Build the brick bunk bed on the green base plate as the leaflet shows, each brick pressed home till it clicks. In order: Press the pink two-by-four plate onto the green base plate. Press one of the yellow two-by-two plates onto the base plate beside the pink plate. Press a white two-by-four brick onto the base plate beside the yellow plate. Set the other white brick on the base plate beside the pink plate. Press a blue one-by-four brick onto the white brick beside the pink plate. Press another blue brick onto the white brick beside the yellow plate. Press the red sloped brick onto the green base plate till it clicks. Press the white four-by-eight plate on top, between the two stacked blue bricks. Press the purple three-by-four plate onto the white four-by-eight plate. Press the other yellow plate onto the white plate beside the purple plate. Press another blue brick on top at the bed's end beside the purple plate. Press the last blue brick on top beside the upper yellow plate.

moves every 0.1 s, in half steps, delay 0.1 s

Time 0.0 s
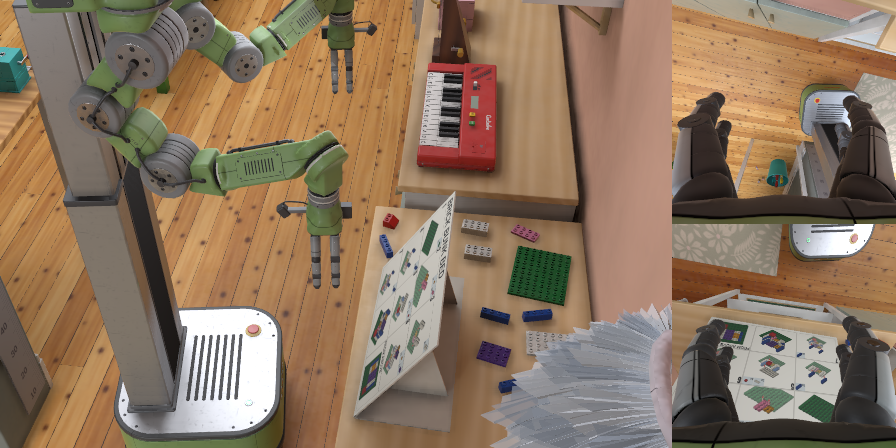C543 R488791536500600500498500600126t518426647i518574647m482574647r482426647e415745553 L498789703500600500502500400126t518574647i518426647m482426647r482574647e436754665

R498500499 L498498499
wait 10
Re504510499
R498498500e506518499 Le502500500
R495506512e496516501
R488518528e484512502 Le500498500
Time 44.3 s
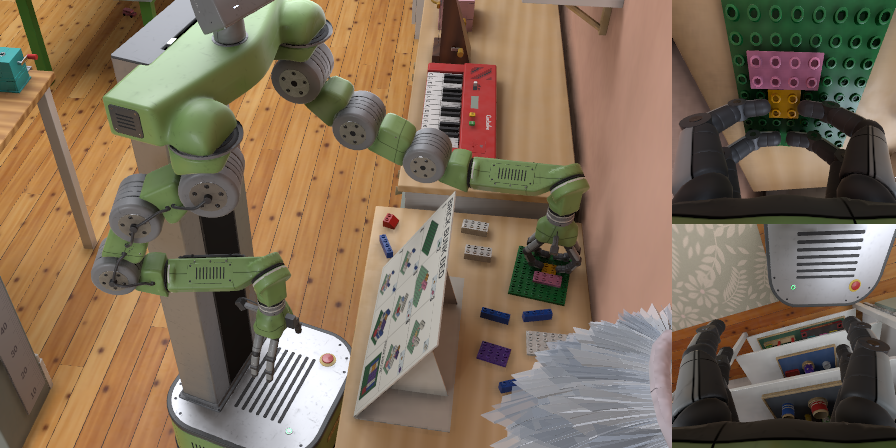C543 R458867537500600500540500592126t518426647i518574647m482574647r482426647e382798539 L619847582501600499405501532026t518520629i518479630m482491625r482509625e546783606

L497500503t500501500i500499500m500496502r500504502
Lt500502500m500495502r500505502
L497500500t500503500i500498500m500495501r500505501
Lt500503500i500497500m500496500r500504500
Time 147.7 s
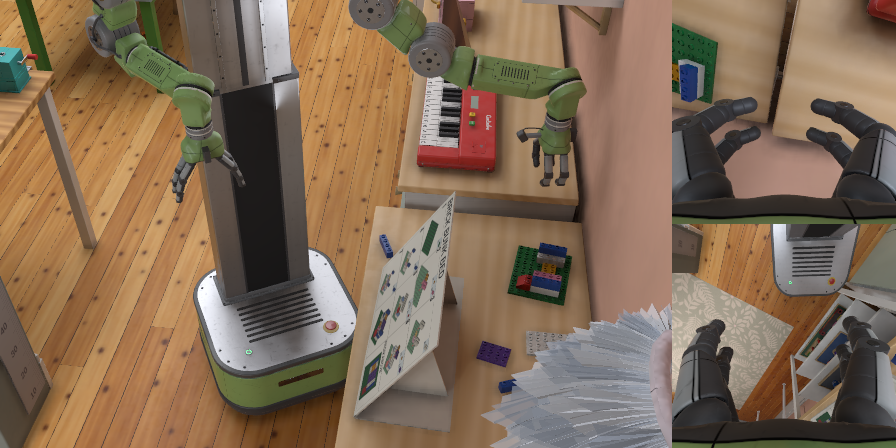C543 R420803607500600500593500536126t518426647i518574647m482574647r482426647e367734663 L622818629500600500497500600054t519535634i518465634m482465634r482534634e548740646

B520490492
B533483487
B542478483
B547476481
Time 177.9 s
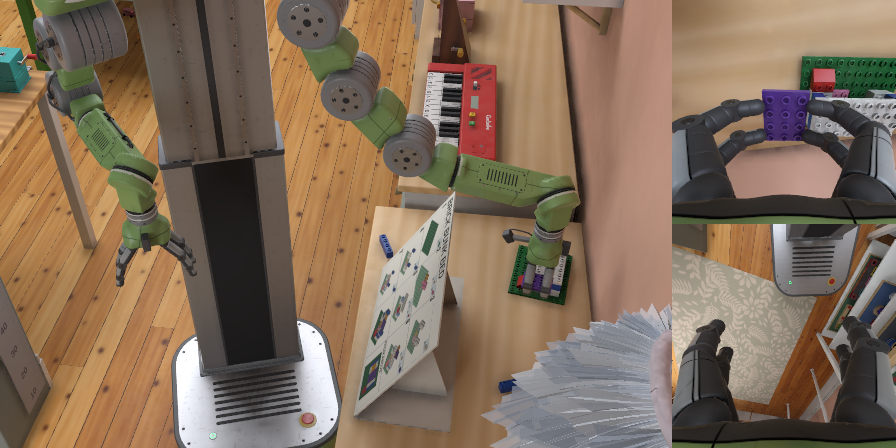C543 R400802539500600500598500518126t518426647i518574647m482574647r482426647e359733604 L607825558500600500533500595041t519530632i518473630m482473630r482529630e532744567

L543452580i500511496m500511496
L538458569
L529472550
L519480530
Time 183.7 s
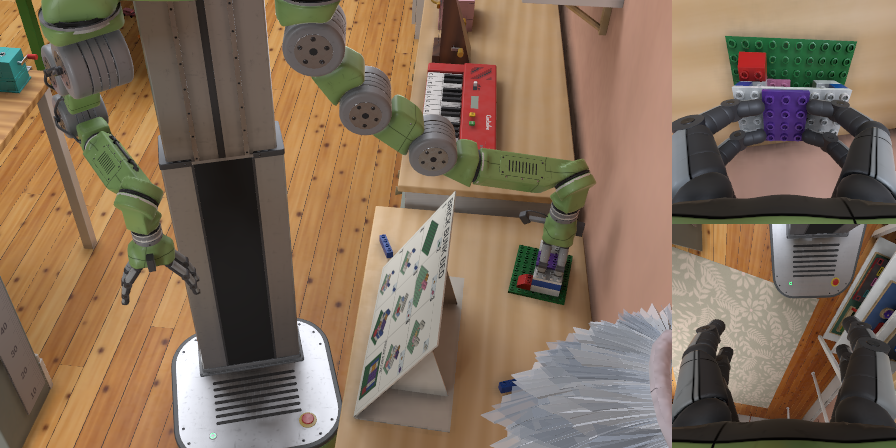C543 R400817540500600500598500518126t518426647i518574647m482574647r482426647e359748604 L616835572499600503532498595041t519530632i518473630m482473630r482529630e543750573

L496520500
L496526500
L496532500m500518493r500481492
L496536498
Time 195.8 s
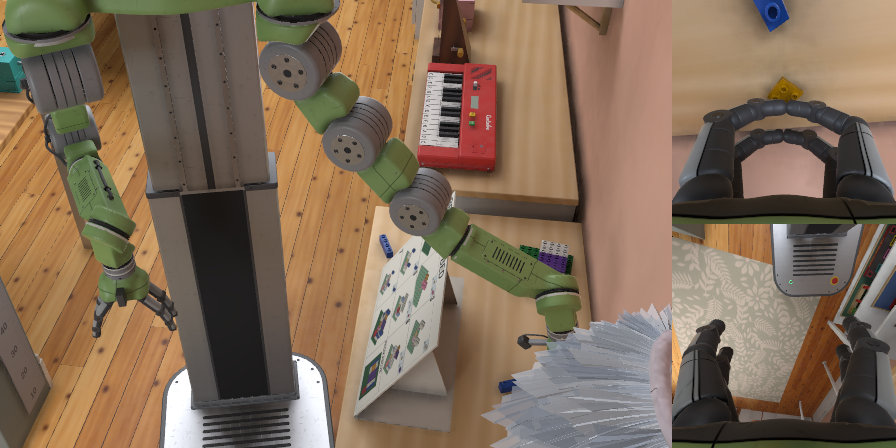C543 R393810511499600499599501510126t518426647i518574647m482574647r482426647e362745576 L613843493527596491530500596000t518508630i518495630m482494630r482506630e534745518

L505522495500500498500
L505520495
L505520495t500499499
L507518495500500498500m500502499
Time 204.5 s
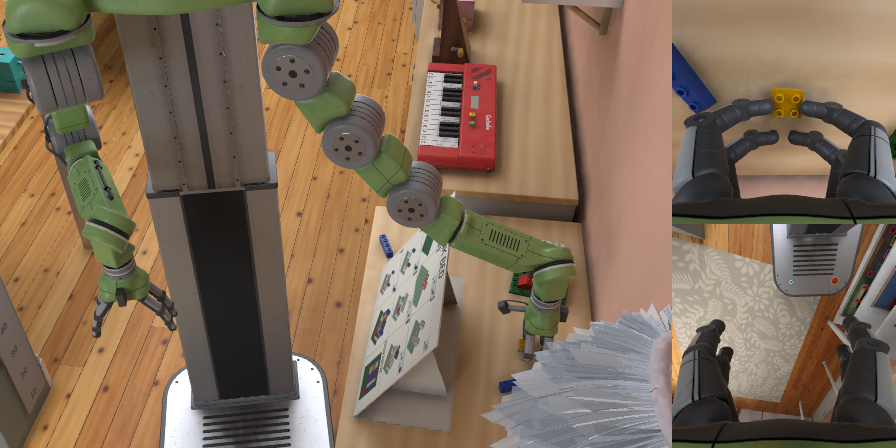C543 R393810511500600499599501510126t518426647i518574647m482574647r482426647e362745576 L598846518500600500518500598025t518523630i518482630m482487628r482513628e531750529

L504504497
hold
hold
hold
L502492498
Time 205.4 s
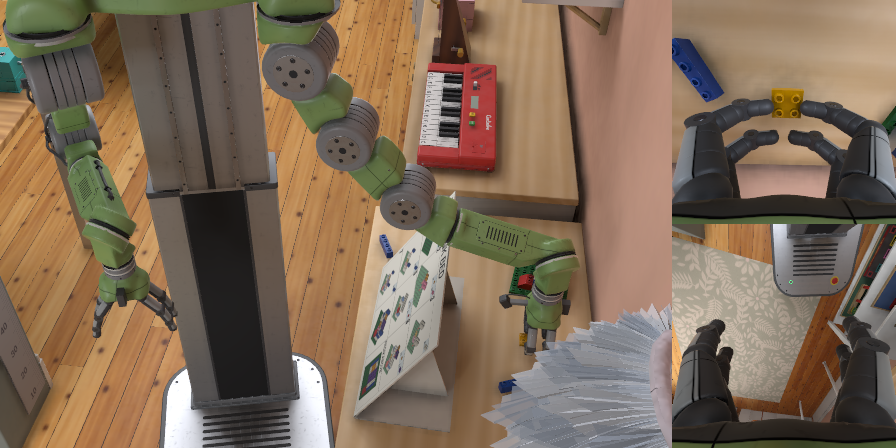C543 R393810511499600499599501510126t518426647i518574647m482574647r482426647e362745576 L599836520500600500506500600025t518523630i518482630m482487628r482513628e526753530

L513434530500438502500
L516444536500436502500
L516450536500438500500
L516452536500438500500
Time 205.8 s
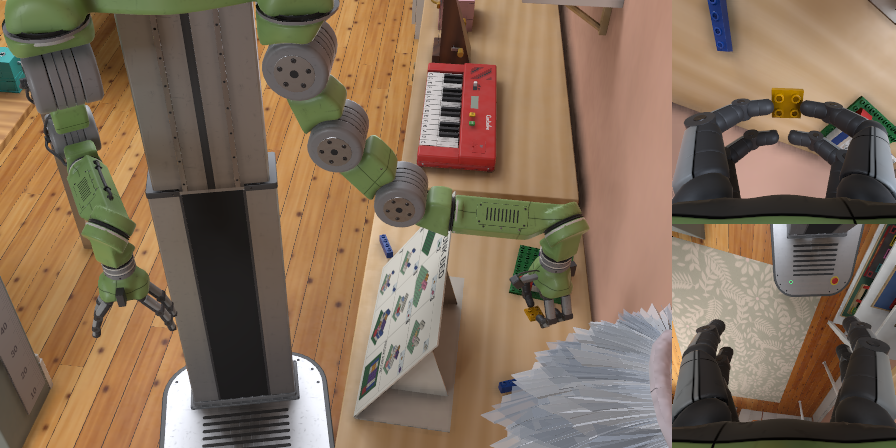C543 R393810511499600499599501510126t518426647i518574647m482574647r482426647e362745576 L602820528501600500456501590025t518523630i518482630m482487628r482513628e526753533

L516450536500438502500
L516448538502438502500
L516446538502440502500
Re462474516 L516444538500444500500e517494528
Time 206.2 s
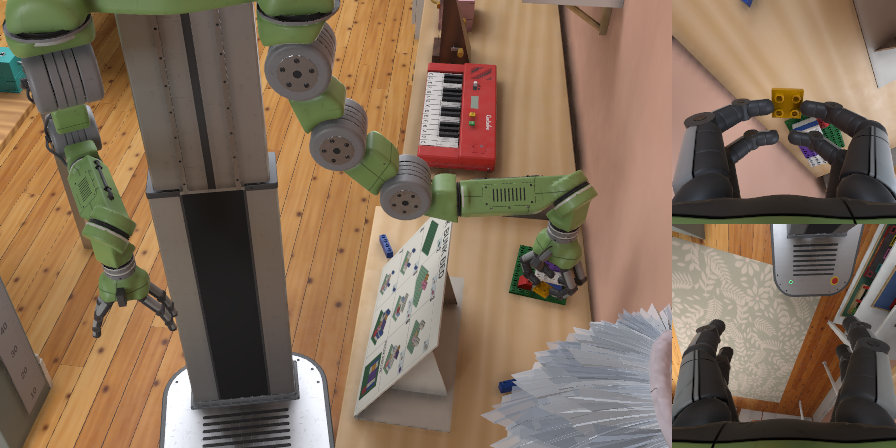C543 R393810511500600499599501510126t518426647i518574647m482574647r482426647e362745576 L605808537500600500420500559025t518523630i518482630m482487628r482513628e529750536

L514446536500452500500
L511458527500470502500
L509472517502486502500
L503488508502494500500
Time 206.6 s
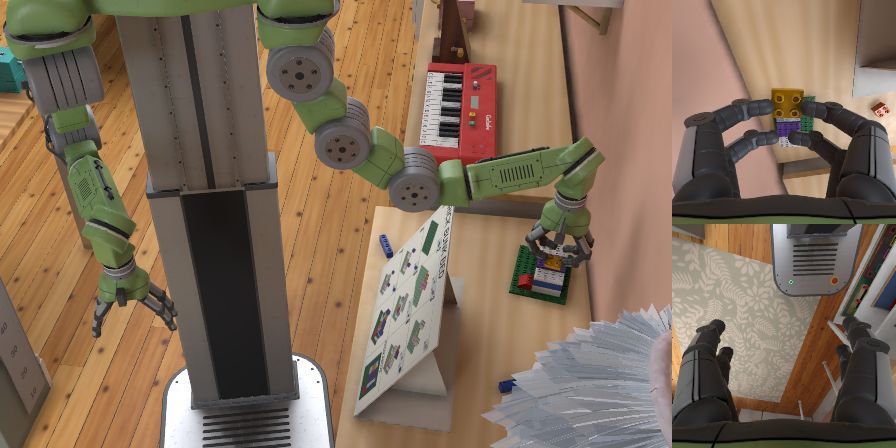C543 R393810511500600499599501510126t518426647i518574647m482574647r482426647e362745576 L608799543500600500407500537025t518523630i518482630m482487628r482513628e532748539

hold
hold
hold
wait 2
B492502503
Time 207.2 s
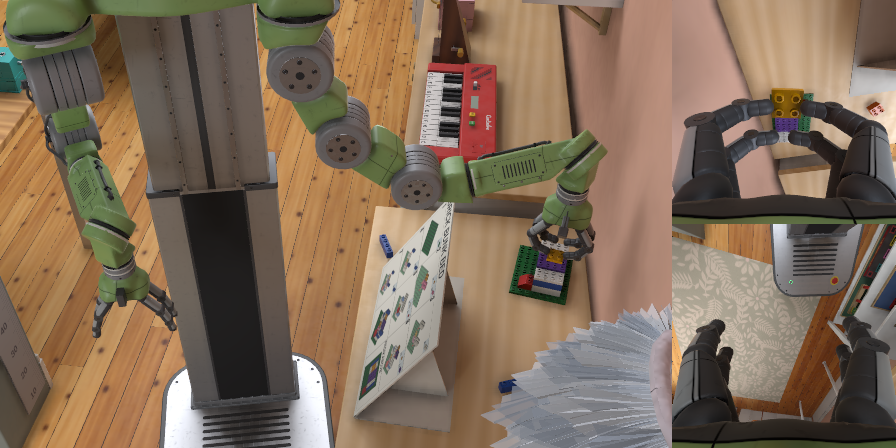C543 R393810511500600499599501510126t518426647i518574647m482574647r482426647e362745576 L608798544500600500407500537025t518523630i518482630m482487628r482513628e532748539

B478505509
B465508514
B460509515
B459509516
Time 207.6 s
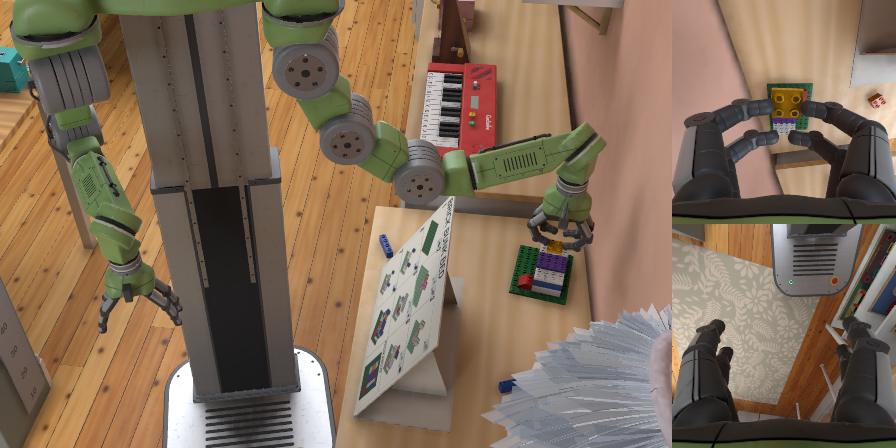C543 R397810519499600500599501513126t518426647i518574647m482574647r482426647e362743589 L611799558500600501406499534025t518523630i518482630m482487628r482513628e533749557

B464507514
R479506492 B476504510
R484506480
R491506473
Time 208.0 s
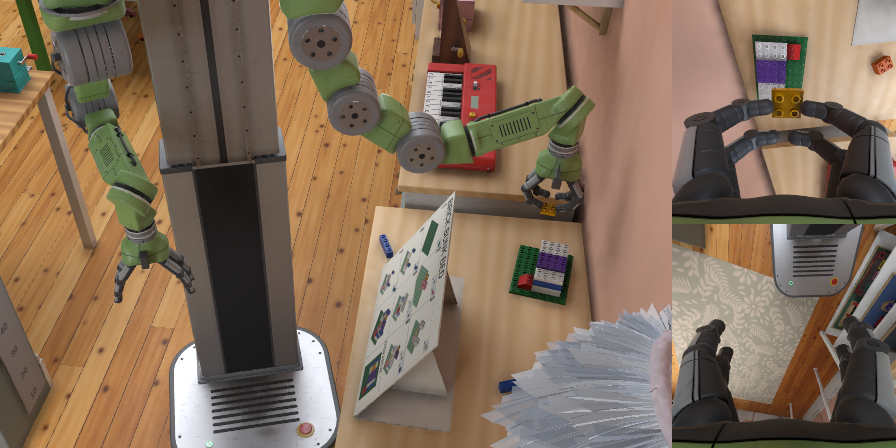C543 R397810535500600499599500516126t518426647i518574647m482574647r482426647e364743600 L610798582501600499405501530025t518523630i518482630m482487628r482513628e533749571

hold
hold
hold
hold
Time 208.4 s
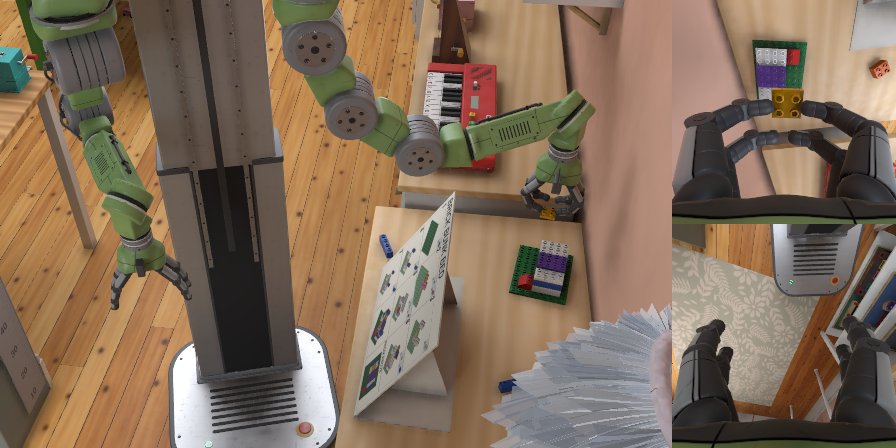C543 R399810532499600500599501516126t518426647i518574647m482574647r482426647e362742599 L612799579500600500405500531025t518523630i518482630m482487628r482513628e534749571

R488502501
hold
hold
hold
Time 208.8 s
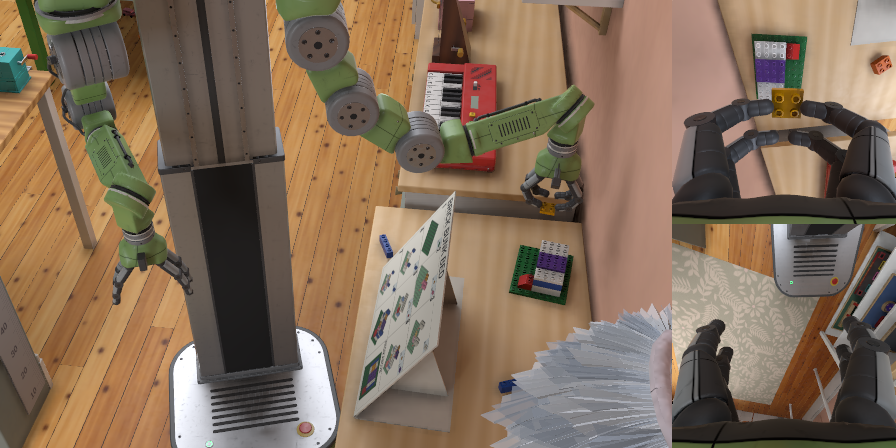C543 R398810533500600499599501516126t518426647i518574647m482574647r482426647e364743599 L611798580501600500405500530025t518523630i518482630m482487628r482513628e533749570

R495504494
R494514499e467504493 L498512504e511506509
R492532499e469522493 L496528502e509524507
R492546497e469534491 L496542498e509536507
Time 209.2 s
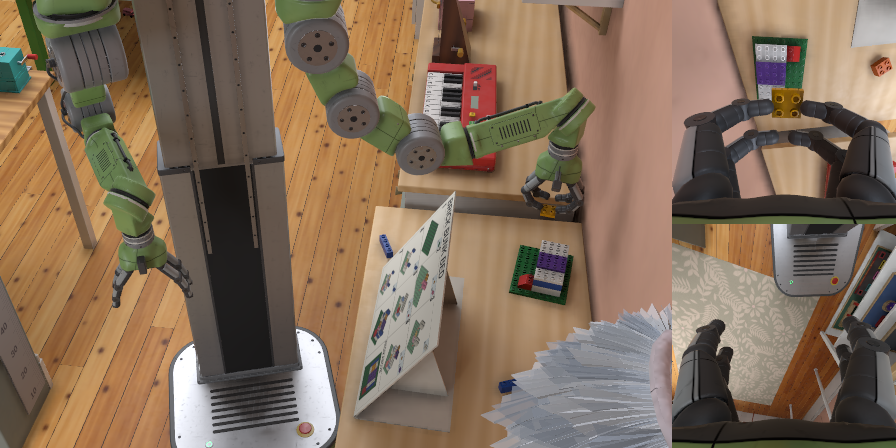C543 R398813533499600499599501516126t518426647i518574647m482574647r482426647e363745599 L611802580500600500405500530025t518523630i518482630m482487628r482513628e533752571

R493554493e469538491 L495548494e509538507
R493554493e469538491 L497550494e509538507
R493548493e467536491 L498546496e511538507
R493538495e467534491 L498536498e511536507
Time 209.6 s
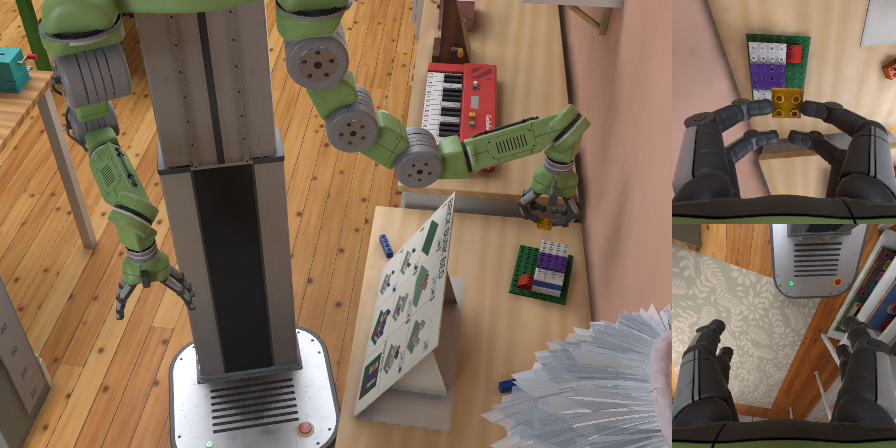C543 R398823532500600500599501516126t518426647i518574647m482574647r482426647e363755599 L611811579500600500405500530025t518523630i518482630m482487628r482513628e533762571

R494524497e467526493 L498520500e511526507
hold
hold
hold
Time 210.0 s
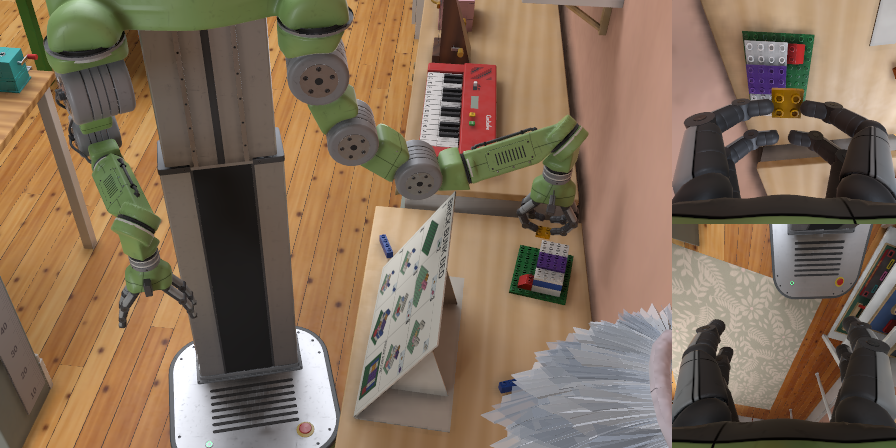C543 R398827532499600499599501516126t518426647i518574647m482574647r482426647e363759599 L611815580500600500405500530025t518523630i518482630m482487628r482513628e534766571

hold
hold
L510514503
L527532511
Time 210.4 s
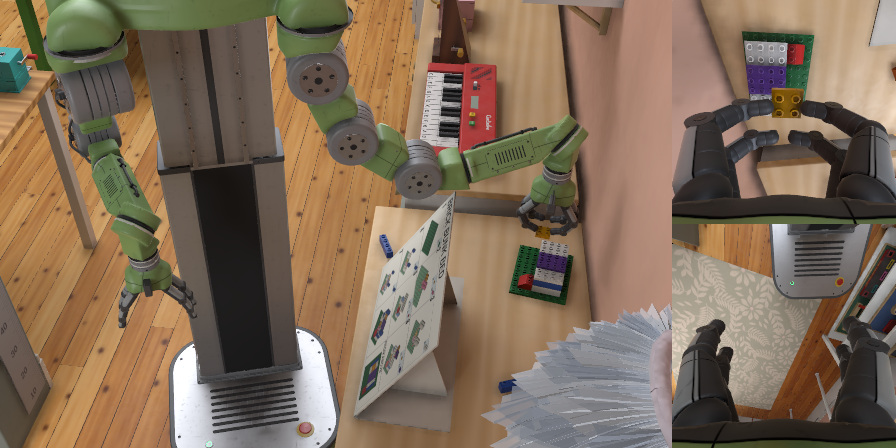C543 R398827532500600499599501516126t518426647i518574647m482574647r482426647e363759599 L613817580500600500405500530025t518523630i518482630m482487628r482513628e535765571

L538554520498500502500
L541568524
L528556517498500500500
L511534509
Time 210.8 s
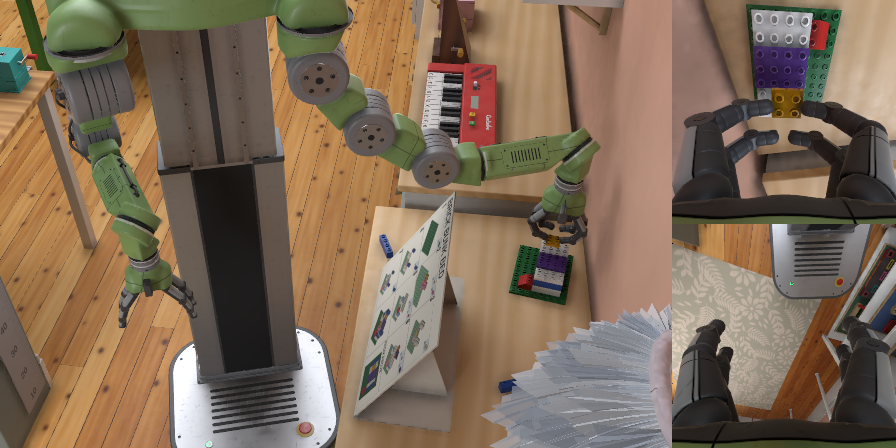C543 R398827532499600499599501516126t518426647i518574647m482574647r482426647e363759599 L621830585498600499405498531025t518523630i518482630m482487628r482513628e544759574

L500514502
hold
hold
hold
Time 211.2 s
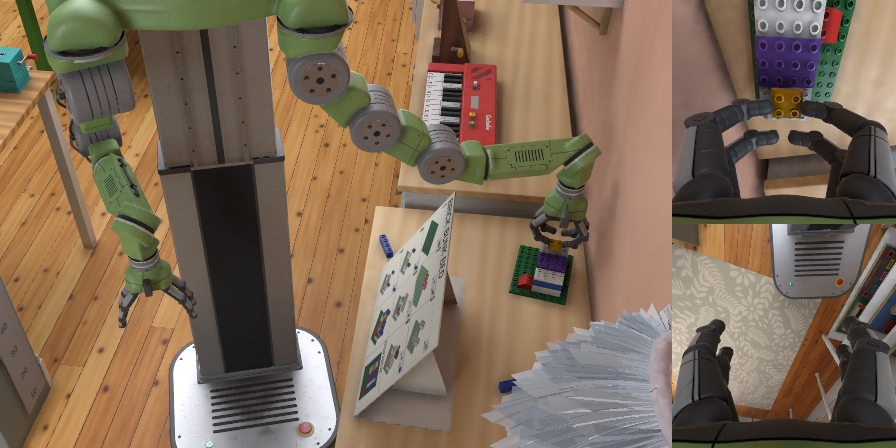C543 R398827532500600499599501516126t518426647i518574647m482574647r482426647e363759599 L621831585498600499405499530025t518523630i518482630m482487628r482513628e545759574

L496500498
hold
hold
hold
hold
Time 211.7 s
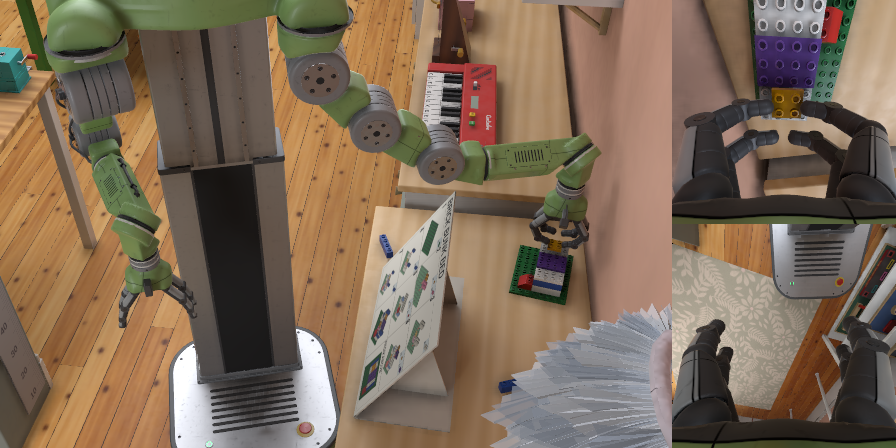C543 R398827532499600499599501516126t518426647i518574647m482574647r482426647e363759599 L621831585499600499405499530025t518523630i518482630m482487628r482513628e544759574

hold
L494498499
L492496501
R493502495
hold
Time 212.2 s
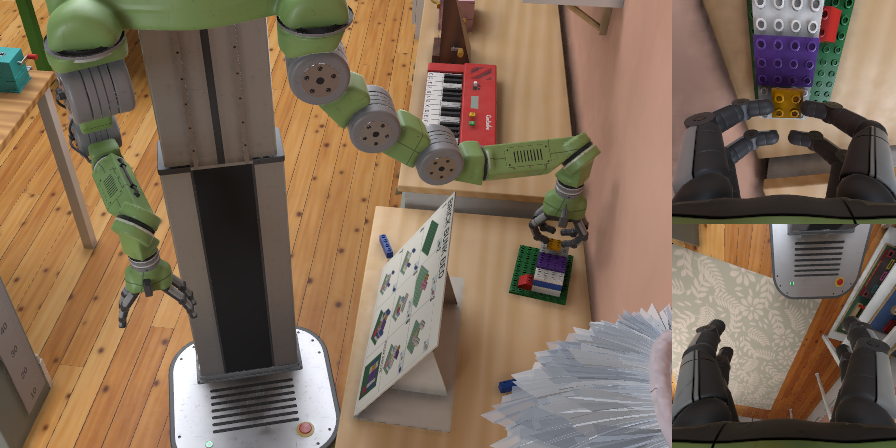C543 R398827532499600499599501516126t518426647i518574647m482574647r482426647e363759599 L621831586499600499405499531025t518523630i518482630m482487628r482513628e544759574

hold
hold
L498506500
L500512502498500502500
L498512502
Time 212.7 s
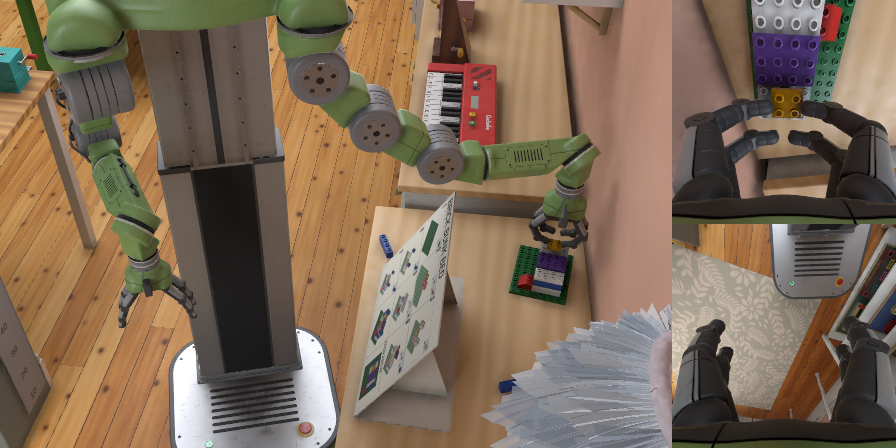C543 R398827532500600499599501516126t518426647i518574647m482574647r482426647e363759599 L621832586498600498405498530025t518523630i518482630m482487628r482513628e546758575

L496508500
L494506497
L493504495
L493502495
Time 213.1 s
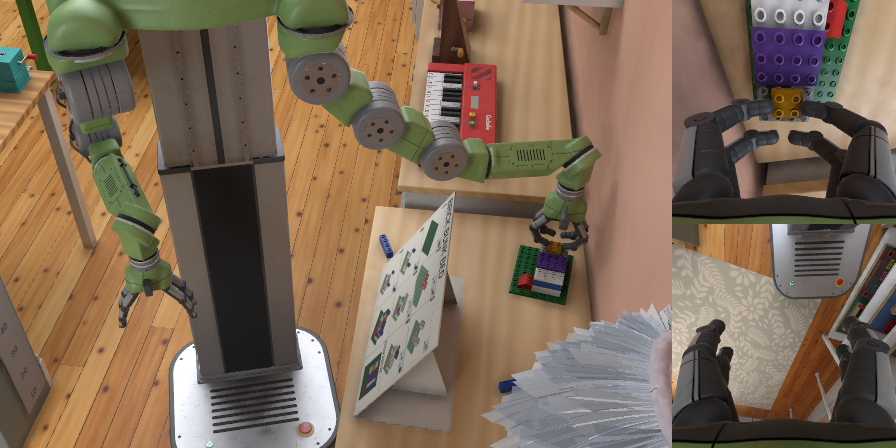C543 R398827532499600499599501516126t518426647i518574647m482574647r482426647e363759599 L621834586497600498405498530025t518523630i518482630m482487628r482513628e546757575

L493500495
L494502497
hold
L494500499
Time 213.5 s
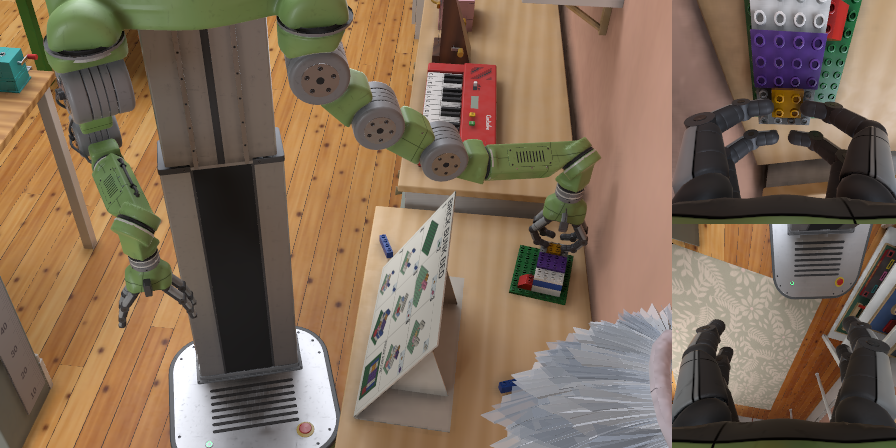C543 R398827532499600499599501516126t518426647i518574647m482574647r482426647e363759599 L621835586498600498405498530025t518523630i518482630m482487628r482513628e546757575

hold
hold
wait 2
L496498496
hold
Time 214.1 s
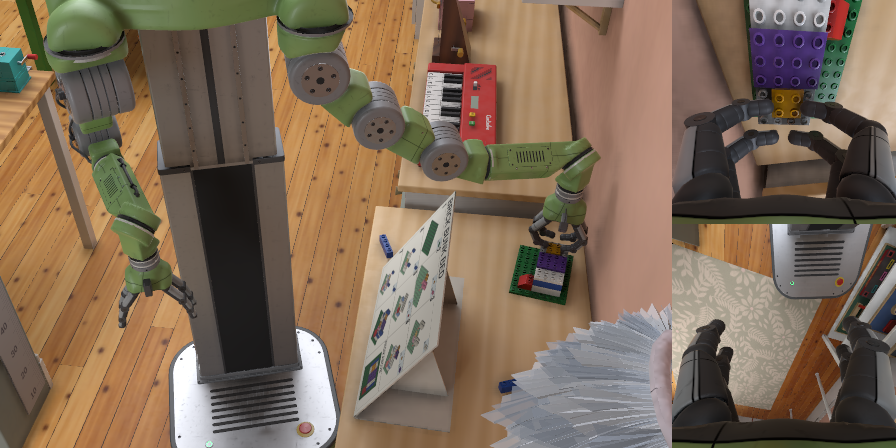C543 R398827532499600499599501516126t518426647i518574647m482574647r482426647e363759599 L621835586497600498405498530025t518523630i518482630m482487628r482513628e546757575

L496498496
L496498496
hold
hold
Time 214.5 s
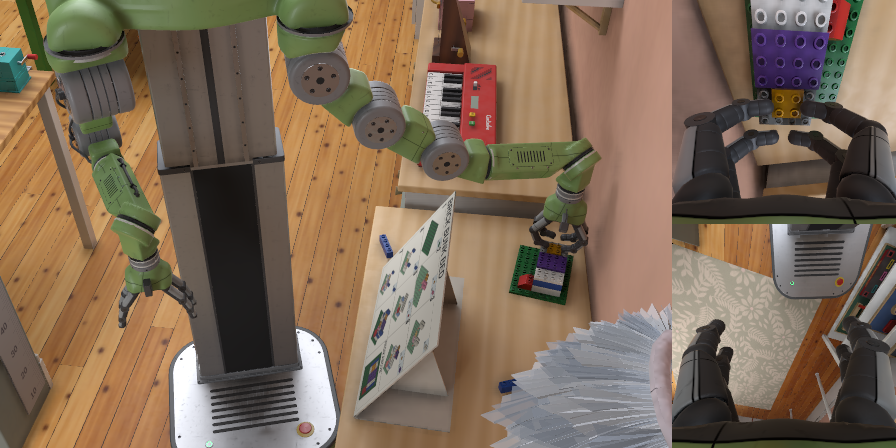C543 R398827532499600499599501516126t518426647i518574647m482574647r482426647e363759599 L622835586497600498405498531025t518523630i518482630m482487628r482513628e547757575

hold
hold
hold
L496498496t500494498i499509496m500503499r500497499
hold
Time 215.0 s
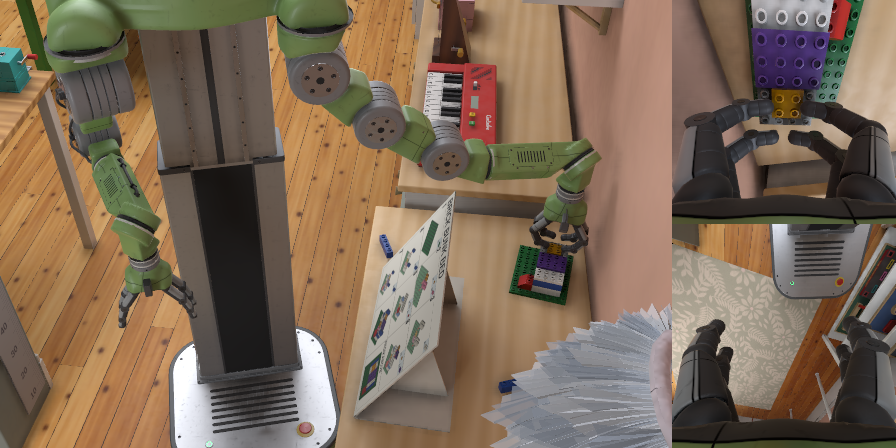C543 R398827532499600499599501516126t518426647i518574647m482574647r482426647e363759599 L622835586497600498405498531025t518523630i518482630m482487628r482512628e547756575

L494498499t500491497i499512495m500506498r500495498
Lt500492497m500503499r500497499
L492500499t500493498i499510496m500501501r500499500
L492500497t501494498i499509497m500498502r500502502
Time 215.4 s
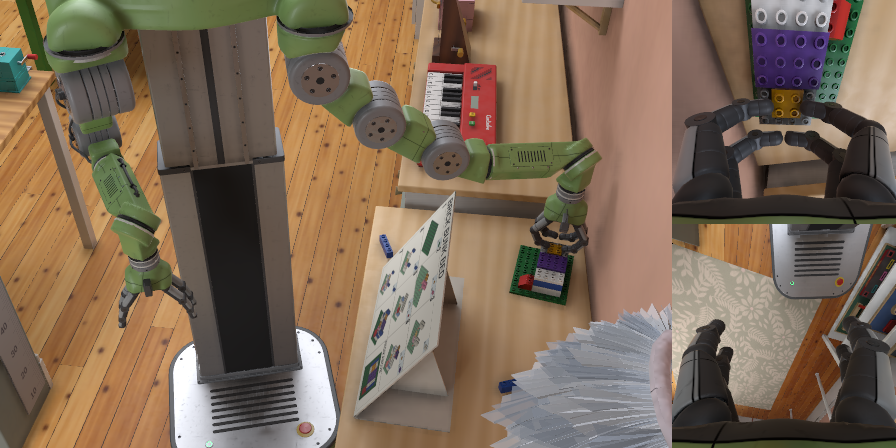C543 R398827532499600499599501516126t518426647i518574647m482574647r482426647e363759599 L622835586498600498405498530025t518523631i518482631m482492627r482508627e547756575

Lt501495498i499508497m500497502r500503502
L493500495t500496499i499507498m500496502r500504502
L495502494i499506498
L494506497t500497499i500505498m500497501r500503501
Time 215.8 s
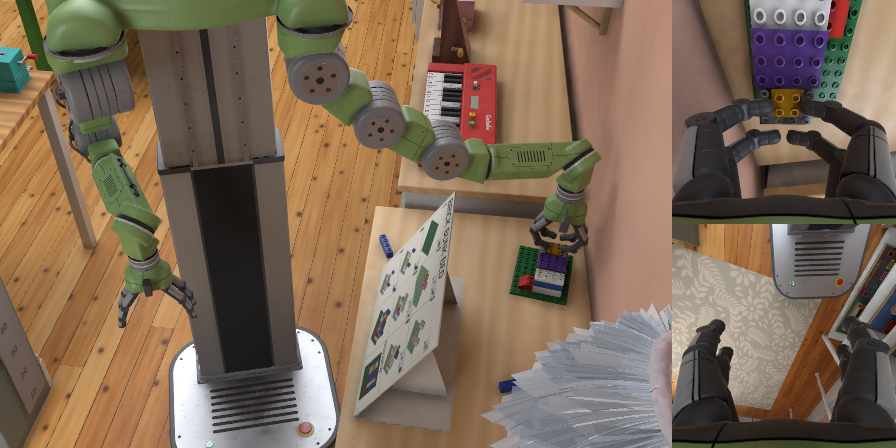C543 R398827532500600499599501516126t518426647i518574647m482574647r482426647e363759599 L622835585498600498405498531025t518523632i518482631m482488629r482512629e547756575

L494510499
L492514499i500504499
L492516497
L492518497t500495499i500505499m500501500r500499500
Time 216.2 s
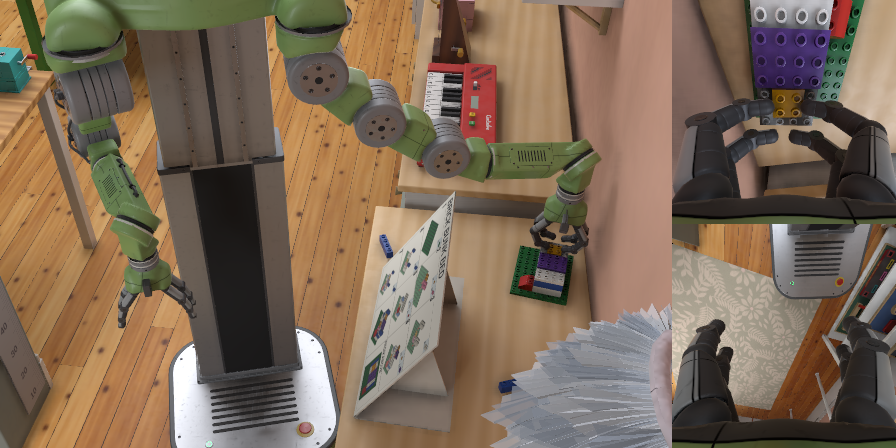C543 R398827532500600499599500516126t518426647i518574647m482574647r482426647e363759599 L622836585498600497405499531025t519524631i518482630m482486630r482513629e548755575

Lt500494498i500507498m500503499r500498499
Lt500493499i500508498r500497499
Lm500503499r500497499
hold
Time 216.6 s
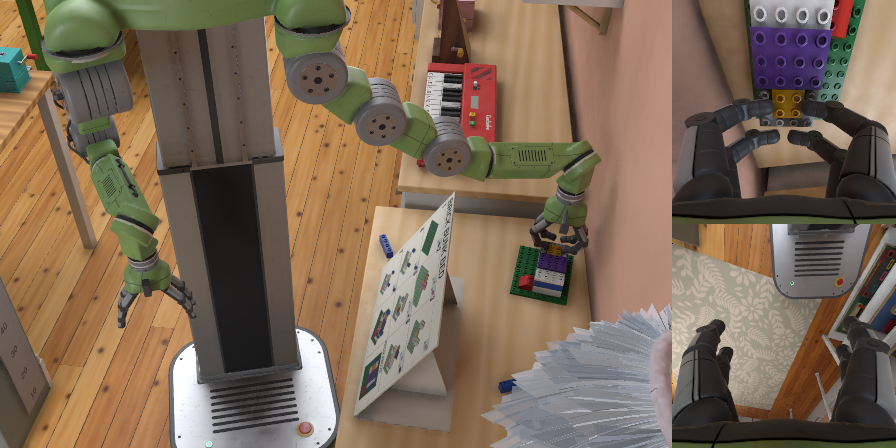C543 R398827532500600499599500516126t518426647i518574647m482574647r482426647e363760599 L622836585498600497405499531025t519524630i518482630m482490629r482511628e548755575

hold
L492504497
L492496497t500495499i500506499
Lt500499499i500502499
Lt500501499i500500499m500499500r500501500
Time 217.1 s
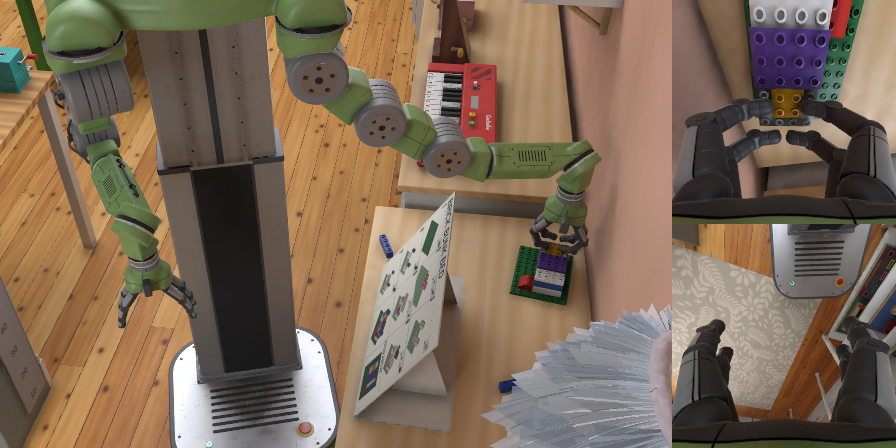C543 R398827532499600499599501516126t518426647i518574647m482574647r482426647e363760599 L622836585497600497405498531025t519523631i518482631m482490629r482510628e547756575

Lt500502499i500499499m500498500r500502500
Lt500503499i500497499m500497500r500503500
Lt500504500i500497500m500497500r500503500
Lt500505500i500494501m500492501r500508501
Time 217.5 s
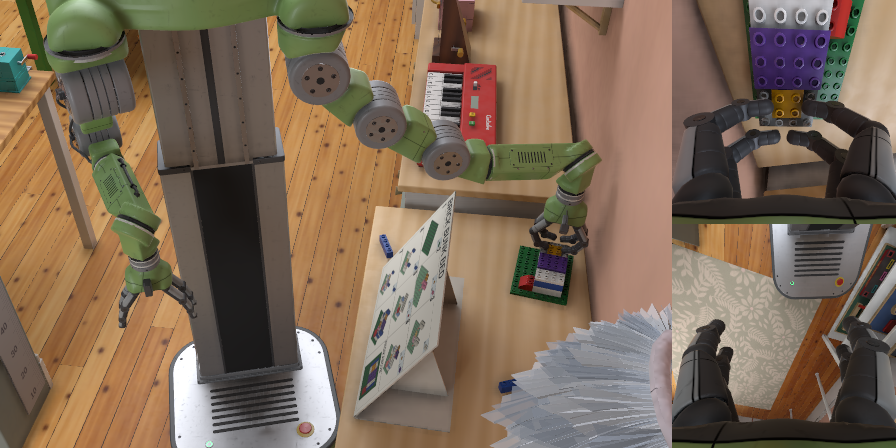C543 R398827532500600499599501516126t518426647i518574647m482574647r482426647e363759599 L622836585497600498405498531030t519526630i518480630m482488629r482512628e547756575

Lt500502500m500488501r500511501
L494494499t500498500m500489501r500510501
L494484499504502498500i500497500m500493501r500507501
L494474497506502495500t500497500
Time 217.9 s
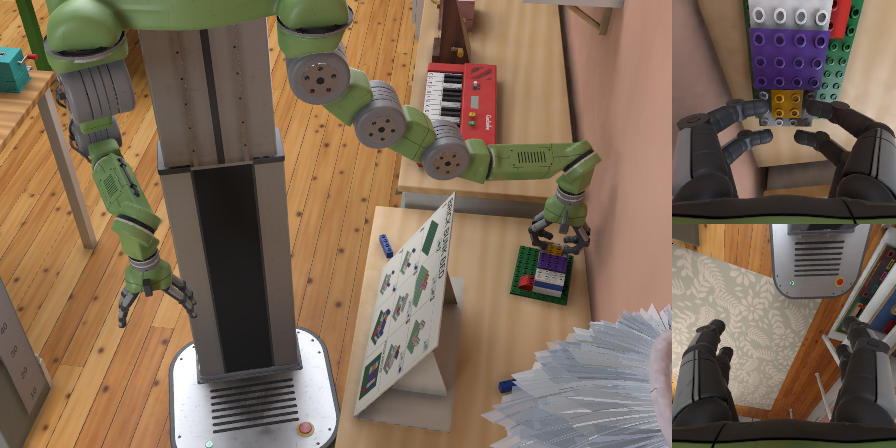C543 R398827532499600499599501516126t518426647i518574647m482574647r482426647e363759599 L622835586498600499405499531035t519527630i518476631m482476630r482523630e546757574

L494480497i500499500r500502501
L492492497
hold
hold
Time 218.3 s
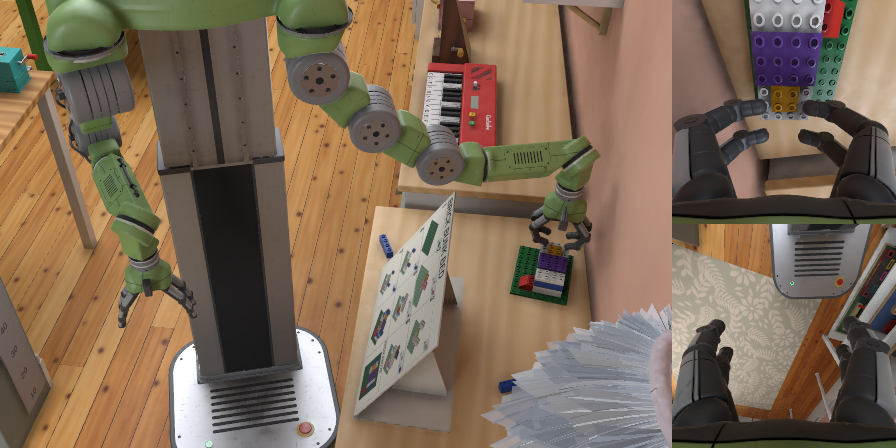C543 R398827532500600499599501516126t518426647i518574647m482574647r482426647e363759599 L621832585500600500405500531035t519525630i518475631m482476630r482525630e544759574

Lt500496500i500503500m500502500r500497500
Lt500494500i500505500m500505500r500495500
Li500505500
Li500505500m500505500r500495500
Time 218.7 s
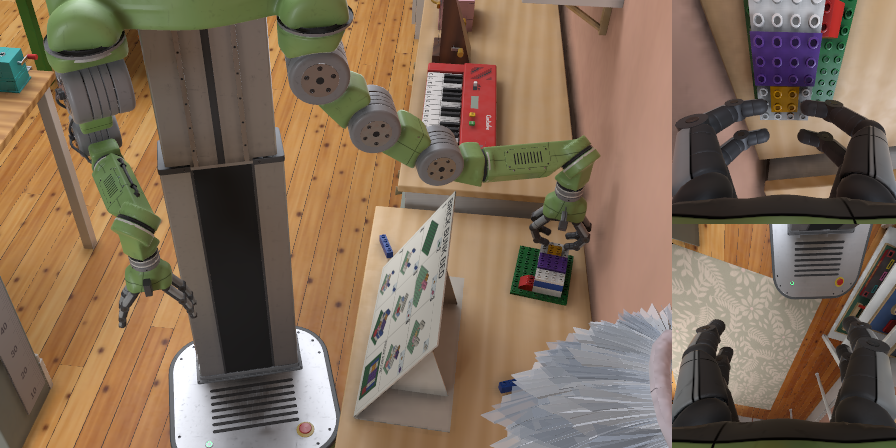C543 R398827532499600499599501516126t518426647i518574647m482574647r482426647e363759599 L621832585499600500405499531026t519520630i518479631m482479630r482521630e544759574

Lt500498500i500505500m500505500r500495500
Li500505500m500505500r500495500
Lt500498500i500505500m500505500r500495500
Lt500497500i500505500m500505500r500495500
